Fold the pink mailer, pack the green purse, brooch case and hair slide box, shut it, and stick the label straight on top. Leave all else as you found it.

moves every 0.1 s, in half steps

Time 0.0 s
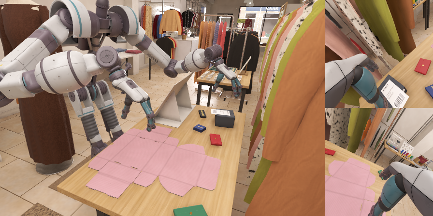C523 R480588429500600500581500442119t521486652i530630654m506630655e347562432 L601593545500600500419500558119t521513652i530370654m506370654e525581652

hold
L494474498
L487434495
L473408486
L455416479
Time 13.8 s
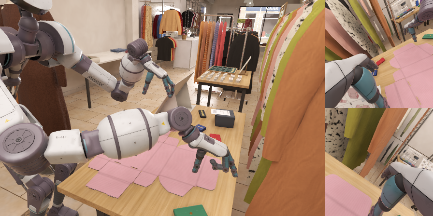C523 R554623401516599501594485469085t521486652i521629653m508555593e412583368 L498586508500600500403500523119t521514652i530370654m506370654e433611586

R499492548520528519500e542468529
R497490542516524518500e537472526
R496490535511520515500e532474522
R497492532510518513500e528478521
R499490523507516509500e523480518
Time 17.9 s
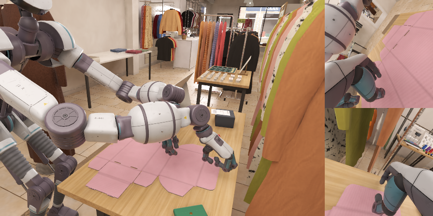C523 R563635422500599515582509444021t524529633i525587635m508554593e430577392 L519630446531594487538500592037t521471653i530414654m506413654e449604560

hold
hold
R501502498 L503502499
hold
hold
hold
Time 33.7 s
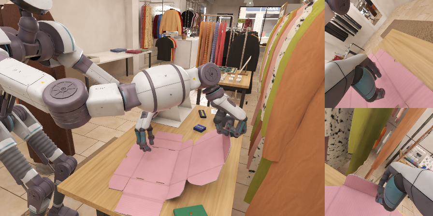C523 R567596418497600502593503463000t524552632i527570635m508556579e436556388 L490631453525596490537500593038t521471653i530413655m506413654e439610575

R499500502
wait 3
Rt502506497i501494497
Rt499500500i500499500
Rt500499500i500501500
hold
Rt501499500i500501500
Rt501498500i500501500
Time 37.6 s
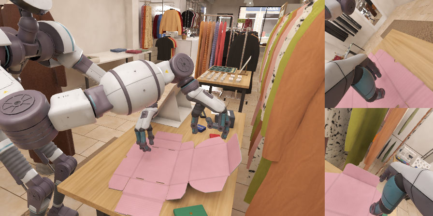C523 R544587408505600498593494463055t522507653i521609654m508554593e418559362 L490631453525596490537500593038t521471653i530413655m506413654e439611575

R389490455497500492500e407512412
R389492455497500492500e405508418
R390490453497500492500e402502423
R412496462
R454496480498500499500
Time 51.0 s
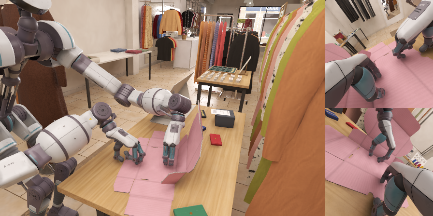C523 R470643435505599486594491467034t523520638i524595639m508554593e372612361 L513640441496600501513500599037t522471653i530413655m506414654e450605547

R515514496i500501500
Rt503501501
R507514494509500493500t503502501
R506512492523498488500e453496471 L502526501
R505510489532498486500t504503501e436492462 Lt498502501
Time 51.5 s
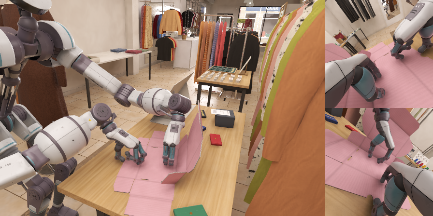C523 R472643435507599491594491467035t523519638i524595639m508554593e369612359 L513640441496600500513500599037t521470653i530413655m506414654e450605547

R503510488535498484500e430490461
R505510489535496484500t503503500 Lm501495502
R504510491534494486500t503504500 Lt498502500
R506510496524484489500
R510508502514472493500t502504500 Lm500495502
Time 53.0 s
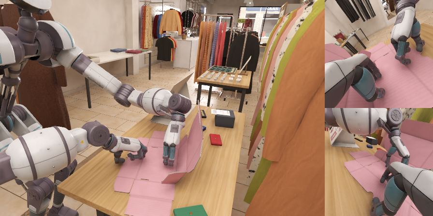C523 R472643439505597525596488525035t526520639i524595639m508554593e359592340 L514640441496600500513500599037t522471653i530413655m506414654e450605547

R503490497484528482500t496506499 Lt496503501
R502486494482532481500t496507498
R504476495483528478500
R506464496486522472500 L499526502
R511456494490514467500e478524510
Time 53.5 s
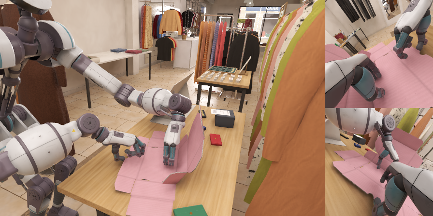C523 R473638437526596509596473505034t522521638i524595639m508554593e354602346 L514640441496600500512500599037t521470653i530413655m506413655e450605547

R518454494495508465500t499506498e475518507
R525454493496508464500t500506497e477522512 Lm500494502
R532458492495512465500 L499526502501502503500t498504501
R538468492495516470500
R548476490495520476500t501505499
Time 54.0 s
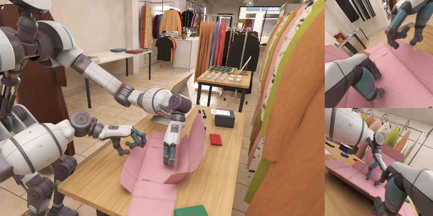C523 R478627436552585502585448498031t522524636i524595639m508554593e349609350 L514640441496600501513500599037t520470654i530413655m505412655e450605547

R562488483495520487500t501503500 Lt499505500
R573500472494518493500t502502501e542524535 Lt500505500
R573508455496512498500t501501501e537504516 Lm501495502
R566518443498506499500e520490498
R560526441500502500500t500500501e513486490 Lt500505501
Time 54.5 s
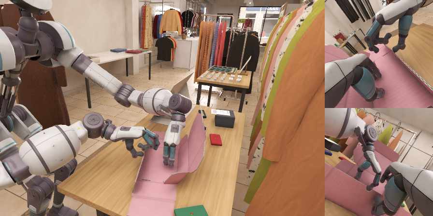C523 R493626428556582493582443489031t524523637i524595639m508554593e357613355 L514640441496600500513500599037t520470653i530413655m506412654e450605547

R557534448499502502500e514488493 Lt500506501
R544528464t499500501 Lm500495502
R522516483500500500500t499499501
Lt501506501m500496502
Rt498499502
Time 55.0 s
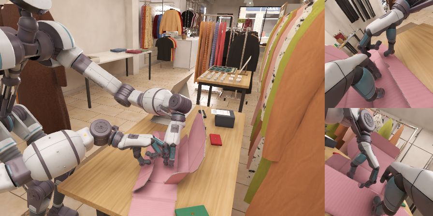C523 R501630421555583493582444488032t525523637i524595639m508554593e359611355 L514640441496600500513500599037t520470653i530413655m506412654e450605547

hold
R498504490499498502500
R473494482500494504500t497498502 Lt502506501
R448484478501492509500
R431484488502494516500t498498501e464454452
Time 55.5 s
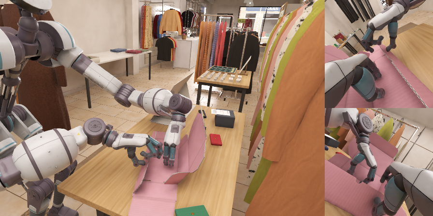C523 R493627418552585495585448491033t523521639i524595639m508554593e355607350 L514640441496600500513500599038t521471653i530413655m506413654e450605547

R428488500501496522500e479456458 Lt502506501m500496502
R431488508501498529500e493456465
R444486504498494536500t501500500
R467478495490484548500t501501499 Lt503506501
R486478487487474562500t501501499
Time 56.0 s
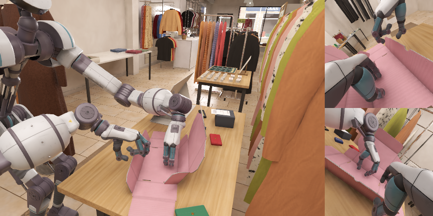C523 R479624418525597494597475499033t523521638i524595639m508554593e356595341 L514640441496600500513500599038t520471653i530413655m506413654e450605547

R496474485490464565500
R496478483497456564500
R493480480506446557500
R493482480516442548500 Lt503506501
R492484479527438538500
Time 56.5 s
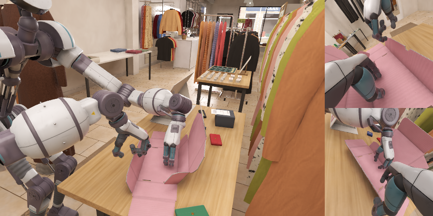C523 R475619414480598496589520541033t523521638i524595639m508554593e371580337 L514640441496600500514500599038t521471653i530413655m506413654e450604546

R492486479536438528500
R491490476543438516500
R490494478548440505500 Lt504506501
R488498477553444494500
R486500477556450487500
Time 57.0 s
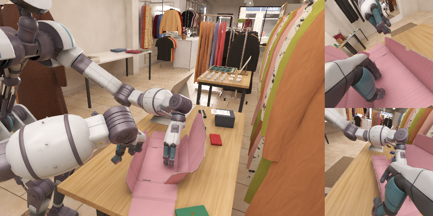C523 R472617410471594516558504581033t523521638i524595639m508554593e371581338 L514640441496600500514500599038t521471653i530413655m506413654e450604547

R486502477560456478500
R486504477560462471500 Lt503504502
R486508477559468464500
R485512478559472460500 Lt502503501m499496502
R486516481557478457500
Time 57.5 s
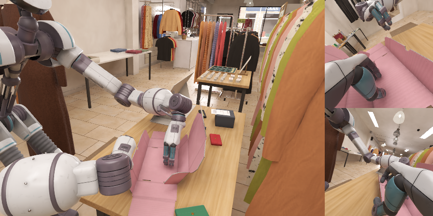C523 R468617406485583554524450583033t523521638i524595639m508554593e364595343 L514640441496600501513500599040t523473654i530413655m506412655e450604547

R492526483550484460500 Lt501502500
R507550490533490475500e504546536 Lt501501500m500497502
R524568499515494489500e526532535 Lt501500500
R543564501505498498500e545518532 L498526504
R558544503 Lt501499500
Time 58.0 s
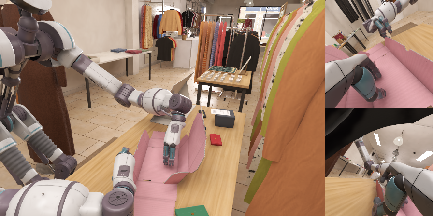C523 R473628405496568573506427568033t523521638i524595639m508554593e367606353 L514640441496600501513500599041t523474654i530413655m505413655e450605547

R571516502
R578500511 Lt500498500
R576494526
R564498545 Lt500497500
R543500562e535502526 Lm501498501
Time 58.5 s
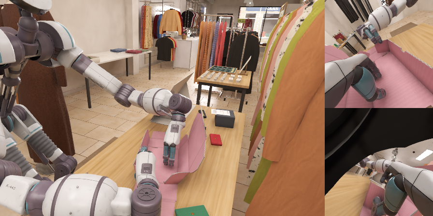C523 R490628411495568573506427569033t524521638i524595639m508554593e385605362 L514640441496600500513500599040t522473654i530413655m505412655e450605547

R523502573e512510518 Lt499496499
R508502577e497516516 Lt499496499
R502502557
R502500490 Lt498495499m500499501
R503498423 Lm500500501
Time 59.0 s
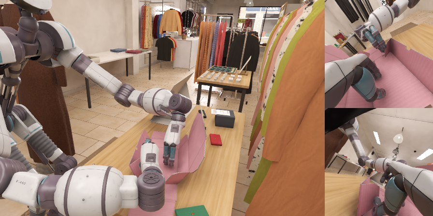C523 R491628420496569572505428569033t523521638i524595639m508554593e387607365 L514640441496600500513500599040t522472653i530413655m506411654e450605547

R504494389 Lt498495499
R503496401e509470478
R503498442e509478484 Lm500501502
R502502479 Lt498494500
hold
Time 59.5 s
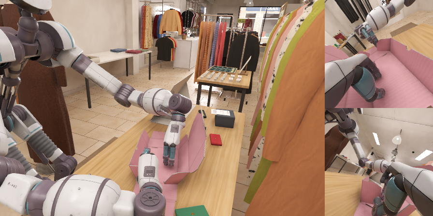C523 R491627404496569573505428569033t523521638i524595639m508554593e388602361 L514640441496600500513500599038t521471653i530413655m505413655e450605547

Lt498495500m501500501
hold
L498492504m501501501
L498446504
L497404501500496500500t500500499m500501500
L491388501498490499500t501503500
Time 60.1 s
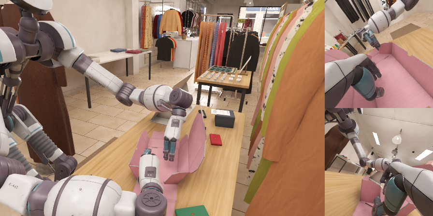C523 R492627404496569573506428569033t523521638i524595639m508554593e388602361 L514630441495600501512500599033t520467653i530413655m506413656e452602548

L471418507497470497500m499500499
L454450511494446493500t501503501
L438478513491430490500
L434484511488424488500t501501500
L431490510488424488500
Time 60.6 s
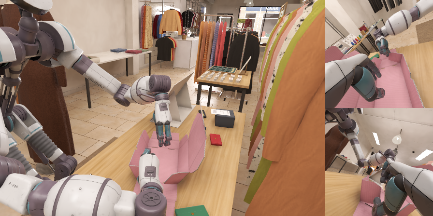C523 R492627404496569573506428569033t523521638i524595639m508554593e388602361 L503617443503600495467506594037t521471654i530413655m505413655e444610560

L431494508489424489500
L433500508489424489500
L433504508489422489500
L433508508492422488500
R500500500 L434512507492422488500
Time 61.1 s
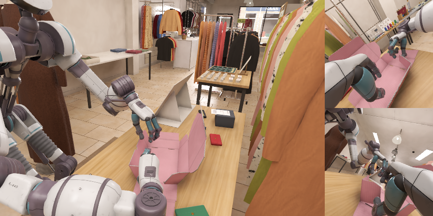C523 R492627404496569573506428569033t523521638i524595639m508554593e388602361 L488616445516598491421518558037t521471653i530413655m505413655e425627558

L439520505494430489500
L451530503495438491500
L475542502499458493500e454528465
L498558499502480496500e472516495
L516566498e483508514
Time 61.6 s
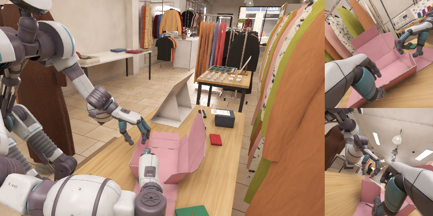C523 R492627404496569573505428569033t523521638i524595639m508554593e388602361 L478622447528596496405528512037t521471653i530413655m505413655e411637548

L522568499e486506518
L516548498e490504513
L507524499e495502507
hold
hold
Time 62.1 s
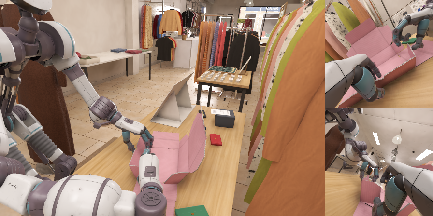C523 R492627404496569572506428569033t523521638i524595639m508554593e388602361 L481634446528596497405528511037t521471653i530413655m505413655e409638550

hold
Lt500498500i500503500m500503500
Lt500495500i500506500m500506500
hold
Lt500496500i500506500m500506500
Lt500496500i500506500m500506500
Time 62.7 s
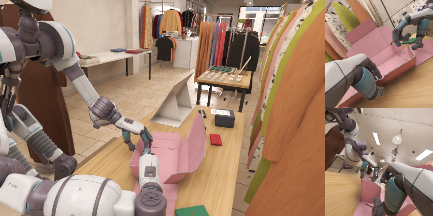C523 R492627404496569572506428569033t523521638i524595639m508554593e388602361 L481634446528596497405528511025t522466653i530420655m505420655e409638551

Li500506500m500506500
Lt500496500i500506500m500506500
Lt500496500i500506500m500506500
Lt500496500i500506500m500506500
Lt500495500i500506499m500506499
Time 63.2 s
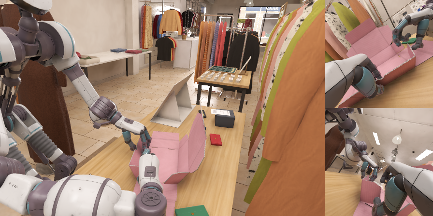C523 R492627404496569572506428569033t523521638i524595639m508554593e388602361 L481634446528596497405528511011t522460653i530429655m505430655e409638551

Lt500495500i500507499m500506499
Lt500495500m500505500
Lt499495500
Lt499498500i500499500
Lt500496499i500502500m501501499
Lt501492497i500505498m501503498
Lt501488496i500507497m501504497
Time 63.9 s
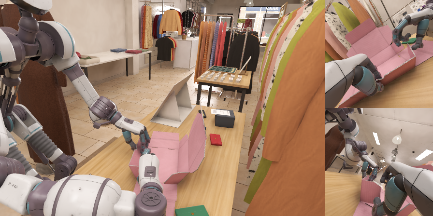C523 R492627404496569572506428569033t523521638i524595639m508554593e388602361 L481634446528596497405528511000t522455653i530435655m506435655e409638551

Lt501489496
Lt501488497i499507498m500505498
Lt501489497
hold
hold
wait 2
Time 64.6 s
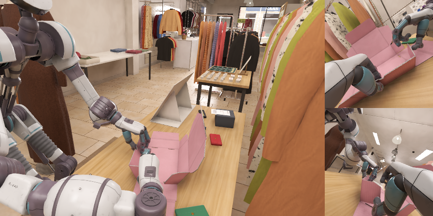C523 R492627404496569572506428569033t523521638i524595639m508554593e388602361 L481634446528596497405528511000t522454653i529435655m506435655e409638551

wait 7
B498497502
B496492504
B492487507
B490482510
B487477512
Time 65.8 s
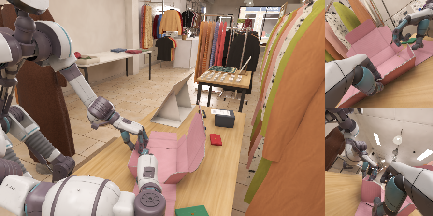C523 R490627403494569572504428569033t523521638i524595639m508554593e387602359 L479634445528596497404528510000t522454653i529435655m506435654e404638548

B485472515
B482468516
B481465518
B479463519
B479461521
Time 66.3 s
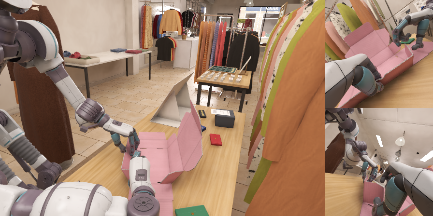C523 R482627399490569572500428569033t523521638i524595639m508554593e383602349 L469634441528596499404528504000t522455653i529435655m506436654e389638539

B478460522
B478460522
B478460521
B478461520
B479462520
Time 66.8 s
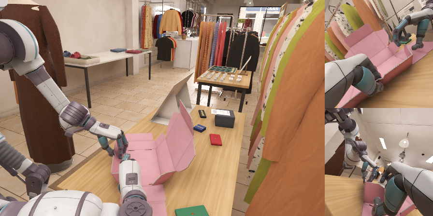C523 R475627395485569571496428569033t523521638i524595639m508554593e378602336 L458634435528596501404528498000t522455653i529435655m506436654e370638527

B481465519
B483468517
B484471515
B486475513
B488480511
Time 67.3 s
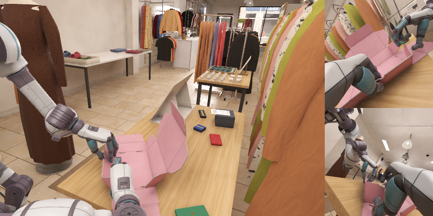C523 R467627389481569570491428568033t523521638i524595639m508554593e375602326 L448634429528596503404528491000t522455653i529435655m506436654e356638516

B491485508
B494490506
Li500508497m500502499
hold
hold
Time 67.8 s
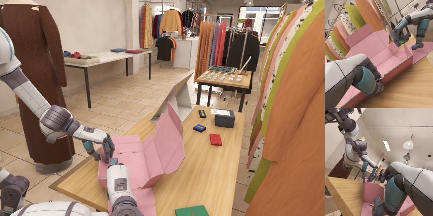C523 R466627388479569570490428568033t523521638i524595639m508554593e374602324 L446634427528596503405528490000t522455653i529435655m506436654e352638513

hold
hold
R484492506500512500500 L503500514500512500500
R472486514500526500500 L509500530500526500500
R460482518500532500500 L512500542500532500500
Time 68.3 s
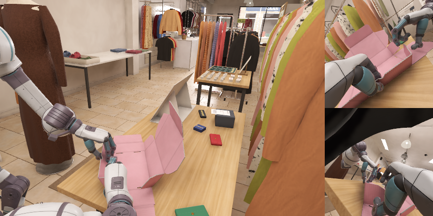C523 R464626390485569571495428569033t523521638i524595639m508554593e368604319 L447634430528596501404528497000t522455653i529435655m506436654e352637518

R462478518501532498500 L511500540500530500500
R476486511 L507500525498520499500
R490496504502510501500 L505500509498510499500
hold
L503502499
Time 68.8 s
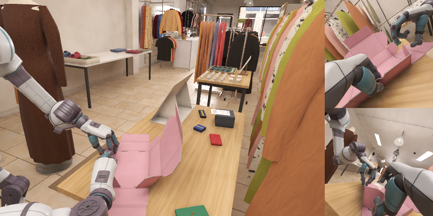C523 R459623392496569572506428569033t523521638i524595639m508554593e355608312 L448634435528596497405528511000t522455653i529435655m506437654e351634529

hold
hold
hold
R497498501 L498500499
R496498500
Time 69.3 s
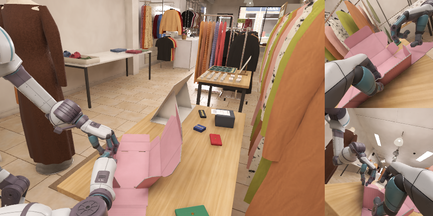C523 R459623393496569572506428569033t523521638i524595639m508554593e355608312 L448634435528596497405528511000t522454653i529435655m506437654e351634529

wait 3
Lt500494498i500505498m500501500
Lt500499500i500501500m500501500
Lt500501500i500499500m500499500
hold
Lt500501500i500499500m500498500
Li500499500m500498500
Lt500504500i500495500m500495500
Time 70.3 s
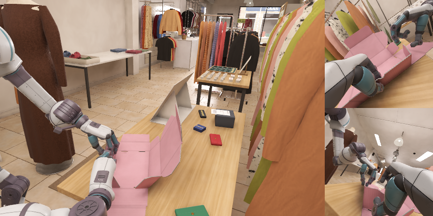C523 R458623392496569572506428569033t523521638i524595639m508554593e355608312 L448634435528596497405528511003t522457654i530433655m506435654e351634529

Lt500508499i500489499m500489500
Lt499510499i500487499m500486500
Lt499511500i500487500m500486501
Lt499511500i500489500m500487500
Lt500511500i500489500m500488500
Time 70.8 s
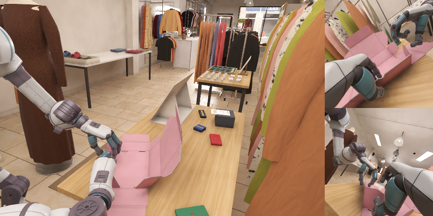C523 R458623392496569572506428569033t523521638i524595639m508554593e355608312 L448634435528596497405528511032t521470653i530417654m506417655e351634529

Lt500511500i500489500m500489500
Lt500509500i500491500m500491500
Lt500505500
Lt500501500
Lt500499500
hold
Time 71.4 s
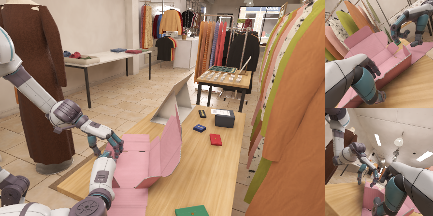C523 R458623392496569572506428569033t523521638i524595639m508554593e355608312 L448634435528596497405528511055t521480653i530405654m506404654e351634529

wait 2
L500490500
L500468500e520490498
L500446500e531486494
L500436500e534484491
L500436500e534486486
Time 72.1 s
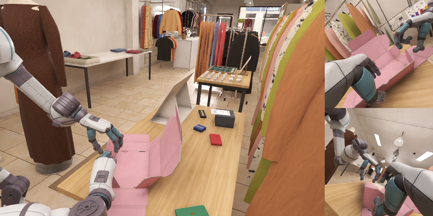C523 R458623392496569572506428569033t523521638i524595639m508554593e355608312 L448625435528596497405528511055t521480653i530405654m506404654e355632528

L500438500e536486487
L500450500
L500472500
hold
hold
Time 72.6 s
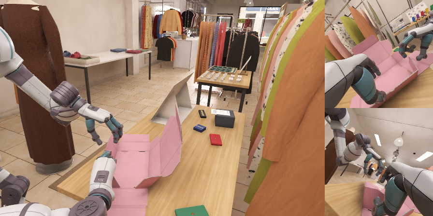C523 R458623392496569572506428569033t523521638i524595639m508554593e355608312 L448615435528596497405528511055t521480653i530405654m506404654e361630526

hold
Rt499496505i499503505 L533486540485498509500
Rt498493511i498504510 L563472581469498517500
Rt499492513i499505513 L585470610458496521500
R502492505497500501500t501495510 L585484612456496521500e489482556
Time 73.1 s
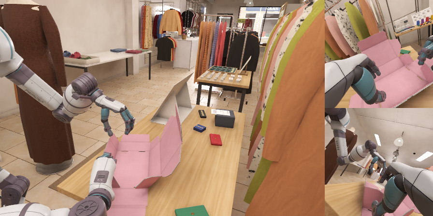C523 R458623393496569572506428569044t521513650i522602651m508554593e355608312 L460611449517596477402518505055t521480653i530405654m506404654e360628533

R509450519481500505500i500504505e528458479 L586500609456496521500e487484551
R519404536460500511500t502499502e555418467 L585514606456496521500
R527382555443504511500t501499501i499503501e579398473 L583532605458494521500
R527406568435510509500t501498500e587416505 L579548605459494519500
R528460577432516501500t498498500e579440523 L577562600462496518500
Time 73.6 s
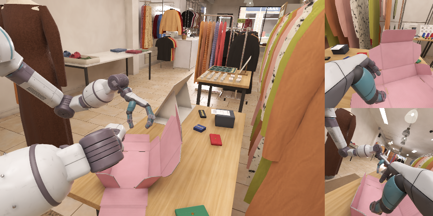C523 R463603403492592539514462592048t524511653i521605655m508554593e368591308 L480616474501583444400500498055t521480653i530405654m506404654e358625542

R530516578435520494500e567456531 L575570595462496517500
R526572567447522486500 L572580587465496516500
R520602556460520481500t499500500 L563580577470494515500
R513624545472518479500 L538556549481496509500
R510622537478514480500 L514524517
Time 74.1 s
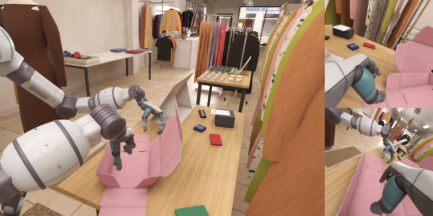C523 R469622416505600503527496596049t521510653i521605655m508554593e378589316 L493631491493566425401487497055t521480653i530405654m506404654e360623541

R505604524487508486500
R501580513493504491500
R500560504e488518503
R499548502
R500526500
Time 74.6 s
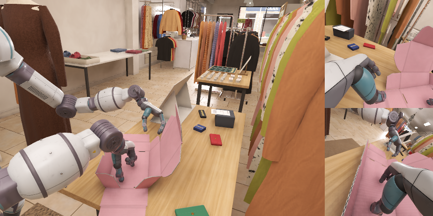C523 R470639419512599496531500595049t521510653i521605654m508554593e376595319 L493631491494566425401488497055t521480653i530405654m506404654e360624541

L502502501
Ri501501500
hold
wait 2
Rt501502500i501502501
L504504500
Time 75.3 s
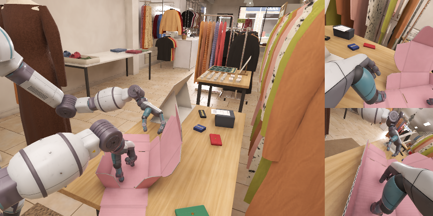C523 R470639419513599496531500595049t521510653i521605655m508554593e376595319 L493631491494566425401488497055t521480653i530405654m506404654e360624541

hold
L504502500
R501524498i501502500 L504502500
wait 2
R501522498i501502500 L510518465501502509500
Rt501501501 L516530431500502515500
